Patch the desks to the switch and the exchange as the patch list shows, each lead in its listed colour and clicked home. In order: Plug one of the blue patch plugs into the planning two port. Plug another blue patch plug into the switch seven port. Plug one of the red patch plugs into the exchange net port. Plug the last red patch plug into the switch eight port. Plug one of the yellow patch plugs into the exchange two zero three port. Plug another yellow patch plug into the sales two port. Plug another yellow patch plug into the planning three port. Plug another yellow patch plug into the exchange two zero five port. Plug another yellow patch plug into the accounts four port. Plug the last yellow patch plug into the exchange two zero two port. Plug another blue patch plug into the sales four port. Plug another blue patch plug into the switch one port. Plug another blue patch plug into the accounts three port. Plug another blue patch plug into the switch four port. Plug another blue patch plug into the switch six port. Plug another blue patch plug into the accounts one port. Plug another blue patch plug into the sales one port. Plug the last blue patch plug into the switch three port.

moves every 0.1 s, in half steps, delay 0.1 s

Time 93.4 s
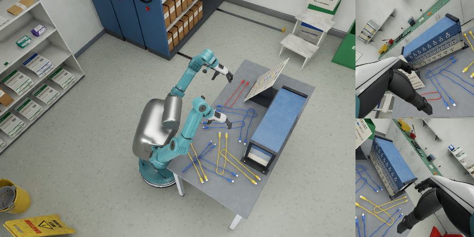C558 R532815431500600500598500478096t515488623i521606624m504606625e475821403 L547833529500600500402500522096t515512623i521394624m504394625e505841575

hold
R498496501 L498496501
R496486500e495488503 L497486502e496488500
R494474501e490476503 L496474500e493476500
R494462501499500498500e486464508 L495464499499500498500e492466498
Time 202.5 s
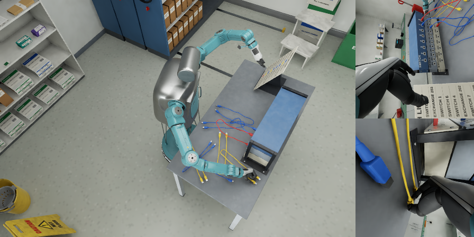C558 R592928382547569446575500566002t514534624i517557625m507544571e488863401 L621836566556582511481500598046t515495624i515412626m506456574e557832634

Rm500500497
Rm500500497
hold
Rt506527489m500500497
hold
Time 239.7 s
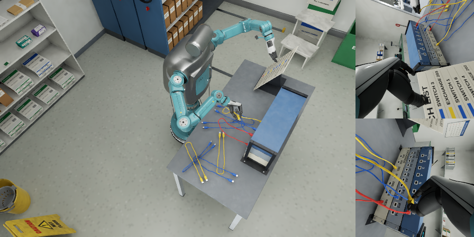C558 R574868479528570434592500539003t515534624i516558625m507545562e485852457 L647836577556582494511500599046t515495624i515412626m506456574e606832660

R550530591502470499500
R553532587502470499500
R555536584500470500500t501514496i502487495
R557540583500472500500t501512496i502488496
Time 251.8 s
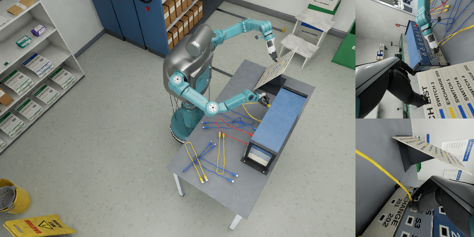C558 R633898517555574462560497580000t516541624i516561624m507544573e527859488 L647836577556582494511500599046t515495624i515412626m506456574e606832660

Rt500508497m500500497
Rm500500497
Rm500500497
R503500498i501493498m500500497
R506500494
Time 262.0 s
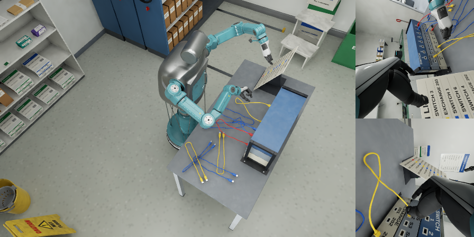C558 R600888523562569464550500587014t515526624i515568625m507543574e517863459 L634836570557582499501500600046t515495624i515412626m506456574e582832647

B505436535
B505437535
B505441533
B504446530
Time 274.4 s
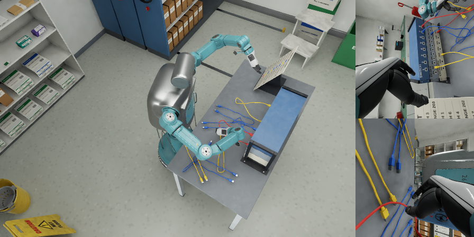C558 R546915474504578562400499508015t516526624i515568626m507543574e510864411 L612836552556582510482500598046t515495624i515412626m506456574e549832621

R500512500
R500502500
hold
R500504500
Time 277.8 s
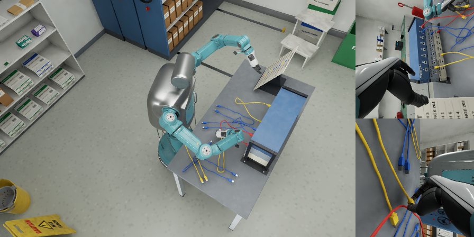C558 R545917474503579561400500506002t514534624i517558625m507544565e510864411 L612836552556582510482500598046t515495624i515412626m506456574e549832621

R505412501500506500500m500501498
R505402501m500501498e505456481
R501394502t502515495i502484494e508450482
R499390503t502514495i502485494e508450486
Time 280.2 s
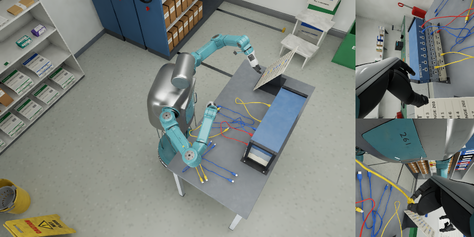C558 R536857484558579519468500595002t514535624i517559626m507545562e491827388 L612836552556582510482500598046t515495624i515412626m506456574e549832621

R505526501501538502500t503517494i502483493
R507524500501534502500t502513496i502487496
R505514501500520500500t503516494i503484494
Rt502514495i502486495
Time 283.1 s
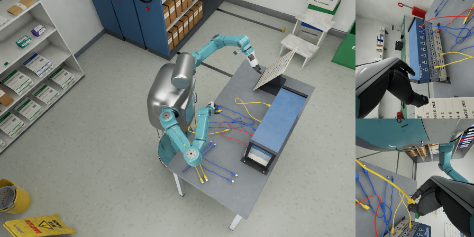C558 R538861484561579506490500600003t513535624i516559625m507545562e493827389 L612836552556582510482500598046t515495624i515412626m506456574e549832621

hold
hold
R503482498501498497500
R509464495501496495500
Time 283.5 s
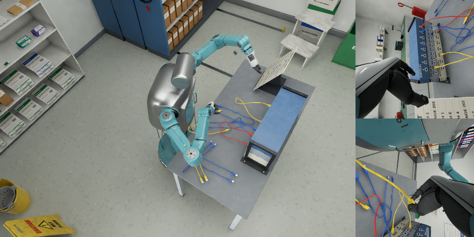C558 R538860484561579506490500599003t513535624i516559625m507545562e493826389 L612836552556582510482500598046t515495624i515412626m506456574e549832621

R514450492500494493500
R517442490502494492500
R519430489503492489500
R522422490502492487500
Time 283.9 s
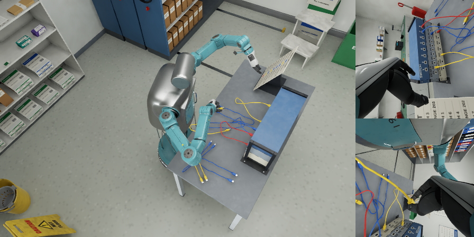C558 R541848482566575511485499599003t513535624i516559625m507545562e490822388 L612836552556582510482500598046t515495624i515412626m506456574e549832621

R522414490501490486500e493474500
R520412491501490486500e497474502
R518410495504492486500e499476505
R516410496504492486500e506476510
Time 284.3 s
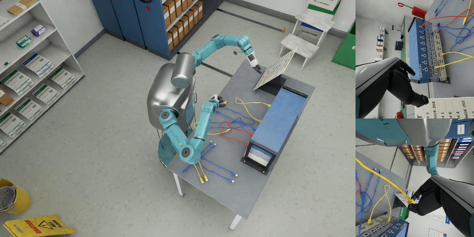C558 R546829481572567516478500598003t513535624i516559625m507545562e490817389 L612836552556582510482500598046t515495624i515412626m506456574e549832621

R513410499502492487500e509474511
R511410503502492487500e512468516
R507408508503494489500
R503408510502494492500
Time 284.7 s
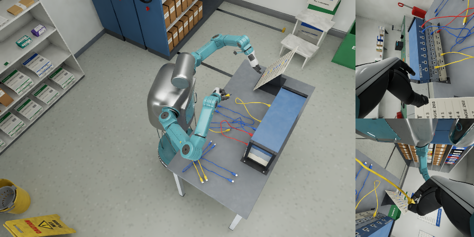C558 R548809481576561522473500596003t513535624i516559625m507545562e492810392 L612836552556582510482500598046t515495624i515412626m506456574e549832621

R500410512502496492500
R498410513502496492500
R497410515502496492500e510456529
R496414516503496494500e508456530
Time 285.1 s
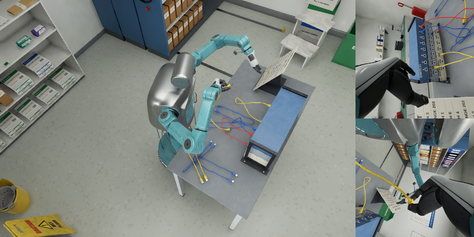C558 R548790484579556525469500595003t513535624i516559625m507545562e496802398 L612836552556582510482500598046t515495624i515412626m506456574e549832621

R496420516503496494500t501516494i503485494e508460530
R495428515503498494500t501515495i503486495
R494438513501498495500t501513496i502487496
R495446512501498495500
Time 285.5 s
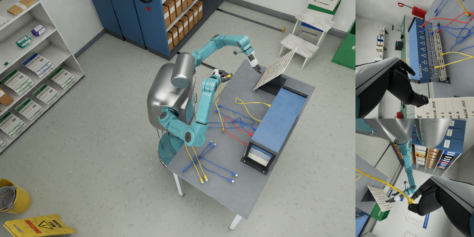C558 R547774487580552528467500594002t512535624i517559625m507545562e497794404 L612836552556582510482500598046t515495624i515412626m506456574e549832621

R497452511
R498462508501498497500
R499480505
R498494501501500497500
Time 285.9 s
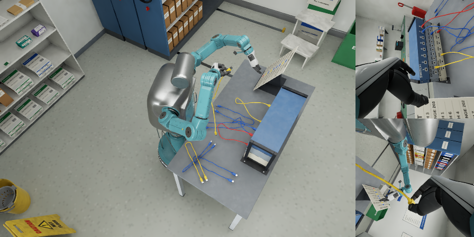C558 R546766489581551530465500594002t511535624i516559626m507545562e498790408 L612836552556582510482500598046t515495624i515412626m506456574e549832621

hold
hold
hold
hold
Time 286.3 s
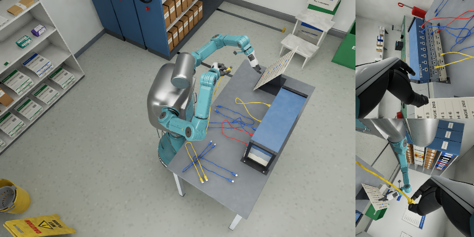C558 R546766489581550530466500594002t511535624i516560626m507545562e498790408 L612836552556582510482500598046t515495624i515412626m506456574e549832621

hold
hold
hold
hold
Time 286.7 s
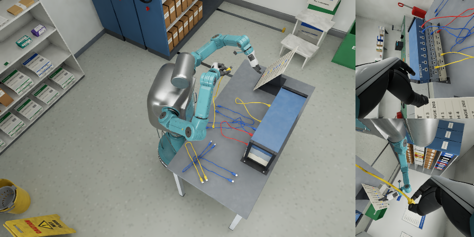C558 R546766489581550530466500594002t511535624i516560626m507545562e498790408 L612836552556582510482500598046t515495624i515412626m506456574e549832621

hold
hold
hold
hold
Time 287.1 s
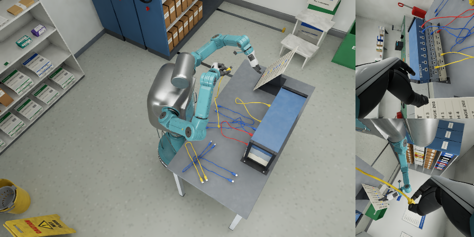C558 R546766489581550530466500594002t511535624i516560626m507545562e498790408 L612836552556582510482500598046t515495624i515412626m506456574e549832621

hold
hold
Rt503513496
hold
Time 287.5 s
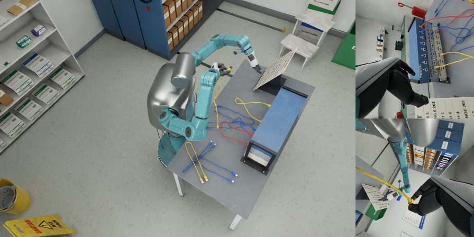C558 R546766489581550530466500594002t512535624i516560626m507545562e498790408 L612836552556582510482500598046t515495624i515412626m506456574e549832621

hold
hold
hold
hold
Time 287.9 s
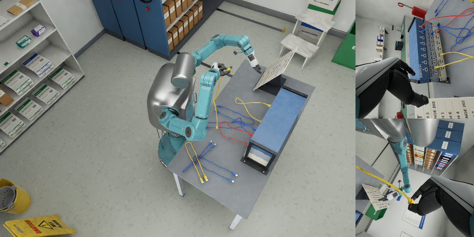C558 R546766489581550530466500594002t512535624i516560626m507545562e498790408 L612836552556582510482500598046t515495624i515412626m506456574e549832621

hold
hold
hold
hold
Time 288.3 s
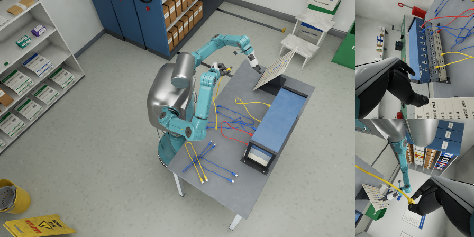C558 R546766489581550530466500594002t512535624i516560626m507545562e498790408 L612836552556582510482500598046t515495624i515412626m506456574e549832621

hold
hold
hold
hold
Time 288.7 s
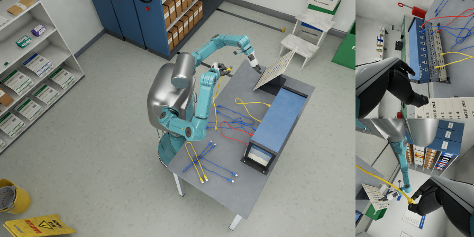C558 R546766489581550530466500594002t512535624i516560626m507545562e498790408 L612836552556582510482500598046t515495624i515412626m506456574e549832621

hold
hold
hold
hold
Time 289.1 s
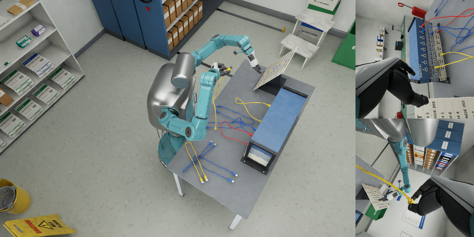C558 R546766489581550530466500594002t512535624i516560626m507545562e498790408 L612836552556582510482500598046t515495624i515412626m506456574e549832621

hold
hold
hold
hold
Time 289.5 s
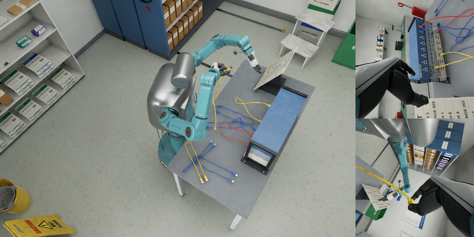C558 R546766489581550530466500594002t512535624i516560626m507545562e498790408 L612836552556582510482500598046t515495624i515412626m506456574e549832621

hold
hold
hold
hold
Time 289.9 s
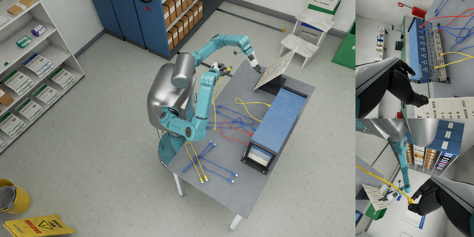C558 R546766489581550530466500594002t512535624i516560626m507545562e498790408 L612836552556582510482500598046t515495624i515412626m506456574e549832621

hold
hold
hold
hold
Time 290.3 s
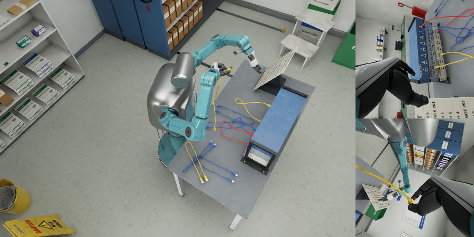C558 R546766489581550530466500594002t512535624i516560626m507545562e498790408 L612836552556582510482500598046t515495624i515412626m506456574e549832621

hold
hold
hold
hold
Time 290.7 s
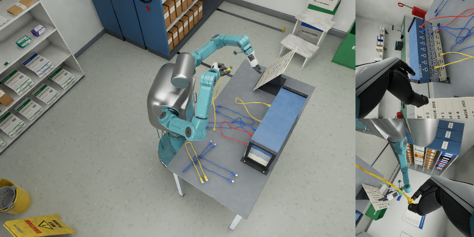C558 R546766489581550530466500594002t512535624i516560626m507545562e498790408 L612836552556582510482500598046t515495624i515412626m506456574e549832621

hold
hold
hold
hold
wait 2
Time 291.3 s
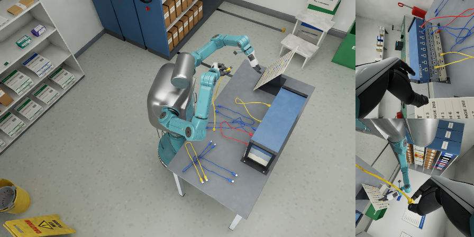C558 R546766489581550530466500594002t512535624i516560626m507545562e498790408 L612836552556582510482500598046t515495624i515412626m506456574e549832621

hold
hold
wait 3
B500501500
B500506498
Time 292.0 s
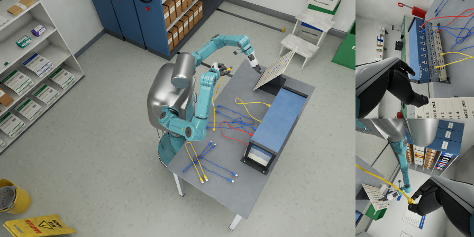C558 R546766489581550530466500594002t512535624i516560626m507545562e498790408 L612836552556582510482500598046t515495624i515412626m506456574e549832621

B500514494
B500523491
B500532488
B500541485
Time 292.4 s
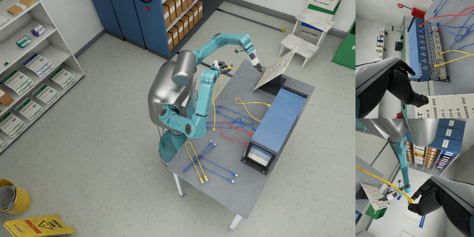C558 R548766496582550528468500595002t512535624i516560626m507545562e498790416 L616836557556582509484500599046t515495624i515412626m506456574e555832628

B500548481
B501553479
B501558477
B501563476
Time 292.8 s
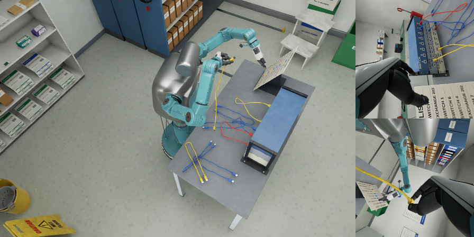C558 R555766512584550522474500597002t512535624i516560626m507545562e499790436 L626836569556582505491500600046t515495624i515412626m506456574e569832643

B501566474
B501567474
B501568474
B501567474
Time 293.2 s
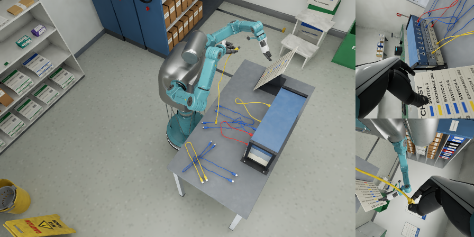C558 R564766533585550515482500598002t512535624i516560626m507545562e503790461 L640836584557582501499500600046t515495624i515412626m506456574e589832662

B501564475
B501561476
B501557478
B501551480
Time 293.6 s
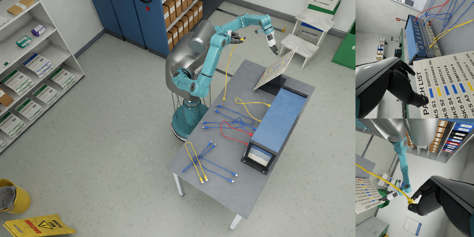C558 R575766551586550509490500599002t512535624i516560626m507545562e508790484 L654836596556582497506500600046t515495624i515412626m506456574e609832678

B501544483
B500537485
B500529488
B500520492
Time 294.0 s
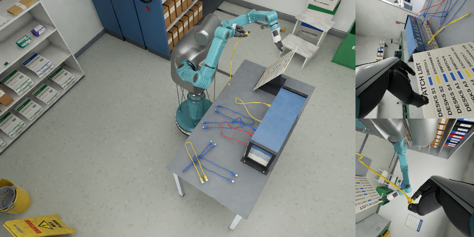C558 R582766562586550505494500600002t512535624i516560626m507545562e512790497 L663836603556582494511500599046t515495624i515412626m506456574e622832687

B500510496
hold
hold
hold
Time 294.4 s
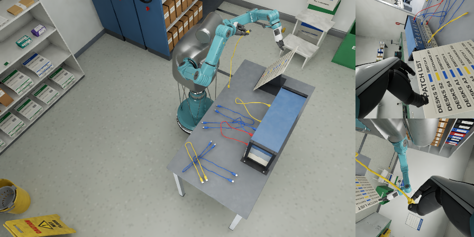C558 R582766562587550504495500600002t512535624i516560626m507545562e513790499 L664836604556582493512500599046t515495624i515412626m506456574e624832688

hold
hold
hold
hold
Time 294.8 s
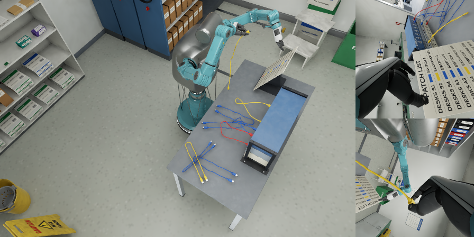C558 R583766563587550504495500600002t512535624i516560626m507545562e513790499 L664836604556582493512500599046t515495624i515412626m506456574e624832688

hold
hold
hold
hold
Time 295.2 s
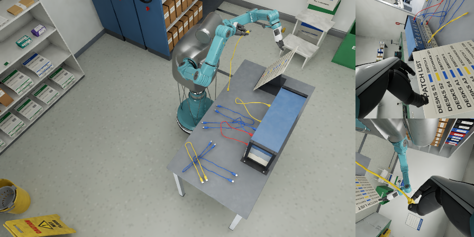C558 R583766563587550504495500600002t512535624i516560626m507545562e513790499 L664836604556582493512500599046t515495624i515412626m506456574e624832688

hold
hold
hold
hold
